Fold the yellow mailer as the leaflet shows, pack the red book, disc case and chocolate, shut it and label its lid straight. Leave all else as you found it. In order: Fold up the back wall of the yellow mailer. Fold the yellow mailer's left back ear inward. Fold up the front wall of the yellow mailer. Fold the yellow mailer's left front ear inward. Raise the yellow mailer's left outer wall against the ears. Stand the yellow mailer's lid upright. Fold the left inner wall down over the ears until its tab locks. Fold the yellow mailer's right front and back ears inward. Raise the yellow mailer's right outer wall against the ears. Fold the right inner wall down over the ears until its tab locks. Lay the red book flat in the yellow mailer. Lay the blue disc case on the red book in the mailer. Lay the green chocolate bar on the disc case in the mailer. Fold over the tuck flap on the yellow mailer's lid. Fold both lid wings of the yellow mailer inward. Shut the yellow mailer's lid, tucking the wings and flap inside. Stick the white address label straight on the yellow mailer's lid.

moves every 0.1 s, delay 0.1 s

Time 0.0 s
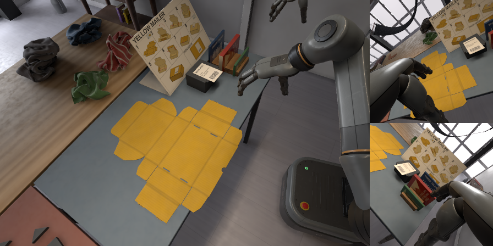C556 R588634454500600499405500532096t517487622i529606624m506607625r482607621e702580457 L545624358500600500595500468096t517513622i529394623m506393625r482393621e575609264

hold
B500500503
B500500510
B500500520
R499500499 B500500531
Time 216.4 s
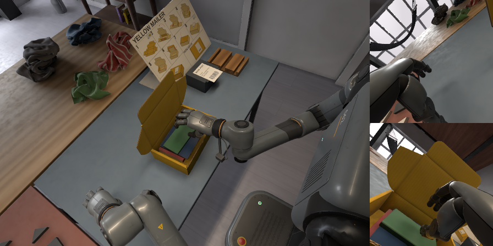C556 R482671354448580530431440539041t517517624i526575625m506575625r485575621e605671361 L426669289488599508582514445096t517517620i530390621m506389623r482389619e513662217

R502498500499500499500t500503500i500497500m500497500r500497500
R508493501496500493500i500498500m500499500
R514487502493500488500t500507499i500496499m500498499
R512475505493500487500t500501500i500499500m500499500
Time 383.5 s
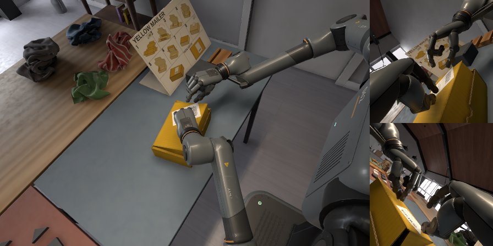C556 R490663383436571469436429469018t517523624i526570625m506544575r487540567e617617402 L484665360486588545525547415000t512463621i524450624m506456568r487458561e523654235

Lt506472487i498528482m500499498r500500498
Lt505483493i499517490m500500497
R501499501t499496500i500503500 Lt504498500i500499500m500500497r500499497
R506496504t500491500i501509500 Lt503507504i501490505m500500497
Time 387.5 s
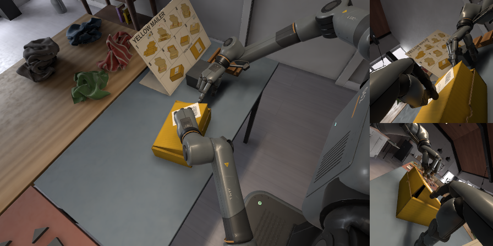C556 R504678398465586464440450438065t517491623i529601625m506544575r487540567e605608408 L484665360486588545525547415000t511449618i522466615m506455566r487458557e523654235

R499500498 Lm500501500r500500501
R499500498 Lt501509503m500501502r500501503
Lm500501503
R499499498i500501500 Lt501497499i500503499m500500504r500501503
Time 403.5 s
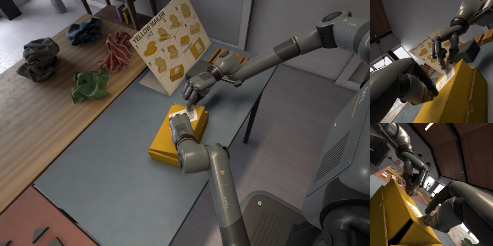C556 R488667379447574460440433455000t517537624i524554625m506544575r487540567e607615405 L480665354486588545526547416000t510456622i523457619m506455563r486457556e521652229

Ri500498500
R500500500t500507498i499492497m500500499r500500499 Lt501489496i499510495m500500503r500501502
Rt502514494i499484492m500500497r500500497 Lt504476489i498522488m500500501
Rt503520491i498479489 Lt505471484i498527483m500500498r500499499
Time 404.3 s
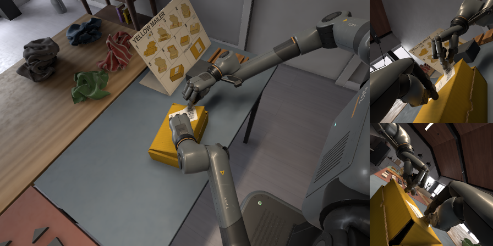C556 R487667378447574460440433455000t515541623i524549624m506544571r487540563e607615405 L480665354486588545526547416000t511448618i522466615m506454566r487458558e521652229

R499497500m500500497r500500497 L500501500
R499497500t504511496i499489495m500500497 L500501500i501489505m500501501r500501501
R499497500m500500497r500501498 Lt501507502m500501503r500501503
Ri499490495m500500497r500501498 Lr500501504
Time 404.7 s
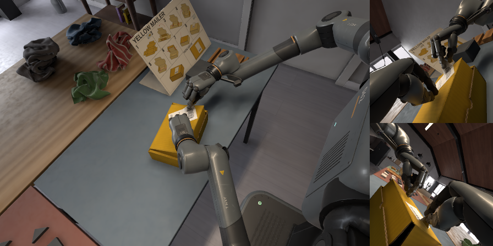C556 R487666378447575460440433455000t515540623i524549624m506544567r487540559e606615405 L480666354486588545526547416000t510458623i523455620m506455564r486457556e521652229

R500498500i499491496 Lt501500500i500501500m500501503r500501503
Rm500501498r500501499 Lt501495498i499506497m500501501
Lt501493498i499508497m500500499r500500499
Rr500501499 Lt501497499i499504498m500500497r500499497
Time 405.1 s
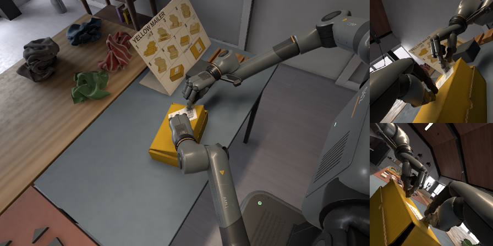C556 R487666378447575460440433455000t515540623i524549624m506544564r487541557e606615405 L480666355486588545526547416000t511459623i524453621m506456568r487459560e521652229

Lt501503502i500497501
Lm500500499r500500499
R500498499 Lm500500502r500500502
R499497499 Lt502499500i500503499m500500503r500501503
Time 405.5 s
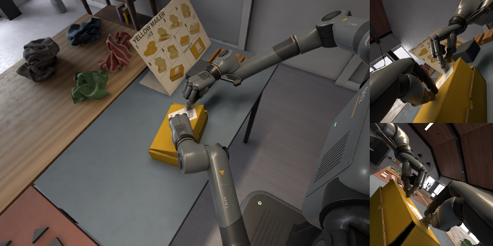C556 R487665378447574460440433455000t515540623i524549624m506545563r486542556e606615405 L480665355486588545526547416000t511458623i524452622m506456565r487458558e521652229

R499496500 L501502499t502495498i499508497m500500501r500500501
R499496500 Lt502495498m500499498r500499498
R499496499 Lr500499498
Rt505512496r500501500 Lm500500498r500499498
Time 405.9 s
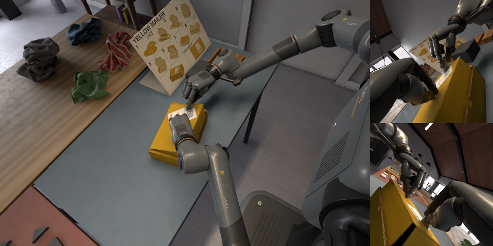C556 R486665378447575460440433455000t515540623i524549624m506545563r486542556e606614405 L480666354486588545526547416000t510456623i523455621m506456566r487458559e522652229

Lm500500498
Lt503500500i500502499m500500499
Lt504502500i500501500m500500501r500501501
Li500500501m500501503r500501502
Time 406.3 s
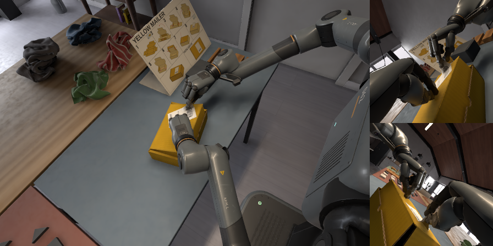C556 R486664378447575460440433455000t515540623i524549624m506545563r486543556e606614405 L480666354486588545526547416000t510456622i523455621m506455564r486457557e522652229

R501499500 Lt505500500i500502500
R501500500 Lt505498499i500503499m500500501
R502501500 L501501500t505497499i499504499m500500499r500500499
R502502500t506512496 Lt505496499i499505499
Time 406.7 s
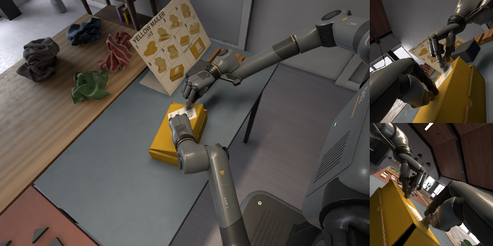C556 R486665378447575460440433455000t515540623i524549624m506545563r486543556e606614405 L480666354486588545526547416000t511457622i523456622m506456567r487458559e522652229

R502503500 Lt506495499i500505498m500500498r500499498
R502503500 Lm500499498
R502503500 Lt506494498i500504498
R502504500 Lr500500499
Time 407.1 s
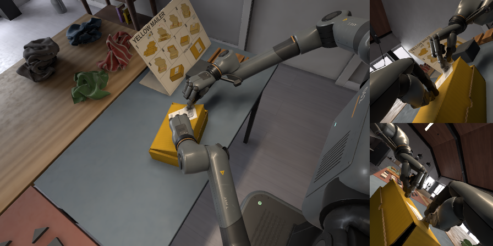C556 R487665378446574460441433455000t516541623i524550624m506545563r486543556e606615405 L480666354486588545526547416000t512457622i523457622m506455564r486457557e522652229

R502504500 L500499500
hold
hold
hold
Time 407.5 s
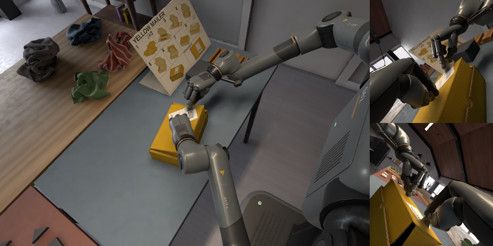C556 R487666379447574460440433455000t516541623i524550625m506545563r486543556e607615405 L480666354486588545526547416000t512458622i523457622m506455564r486457556e522652229

L500501500
R500500499 L500502500t506496499i500501500m500500498r500499499
R501501499500500501500 L501503500t504502501i500496502m500500499r500499500
R501502499501500503500 L501503499i500496502m500501502r500501502
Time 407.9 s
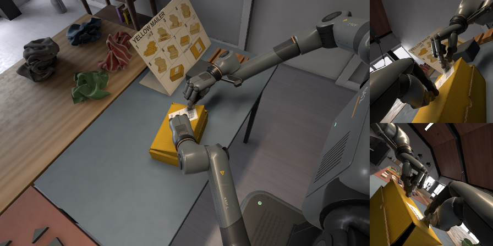C556 R487666378447574460440433455000t516541623i524550624m506545563r486543556e607615405 L480666355486588545526547416000t512458622i523457622m506455563r486457556e522652229

R502504499502500504500t507510496 L501504499i501494502m500501505r500502504
R503505499502500505500 L502505499m500501506r500502505
R503505499502500506500 L502506499t503501500m500500505r500501505
R503506498502500506500 L502506499m500500504r500501504
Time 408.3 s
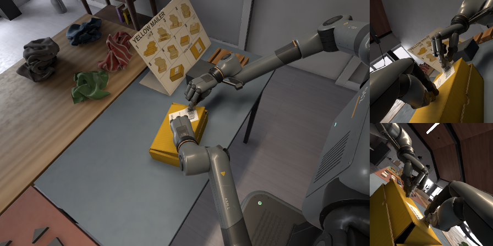C556 R488668378442572462445430454000t516541623i524550624m506545563r486543556e608618403 L481668354486588545526547416000t512459622i523456622m506456568r487459560e523653229

R503506498502500506500 L502506500
R503507499502500507500e504508495 L501507500
R503507499502501507500 L501507499t503500500m500500499r500500499
R502506498503501506500 L501506499
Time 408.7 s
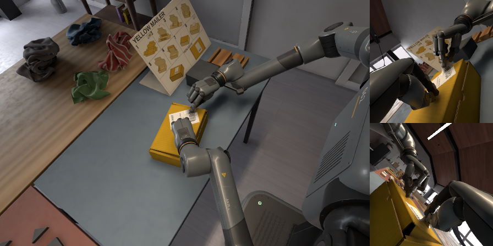C556 R489671378434566464453427452000t516541623i524550624m506545563r486543556e610622401 L481671354486588545526547416000t512460622i523456622m506456571r487460563e524653229

R502506498503500505500 L501505500t502501500
R502506499502500505500 L501505500m500500499r500499499
R501506499502500505500 L500505500
R501505499502500504500 L500505499m500500499
